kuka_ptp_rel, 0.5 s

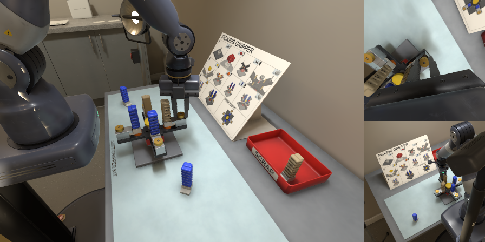R joints 2 37 107 0 36 111, 432 -10 126, 1 0 -100, 92 -38 0, 24. Torso joints 538. Base. Camera 293 -478 466, 23 76 -61, 95 -31 -3

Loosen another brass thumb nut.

PTP_REL {A1 0.06, A2 -0.01, A3 -0.01, A4 0.12, A5 -0.03, A6 -59.14}
GRIP(0.1)
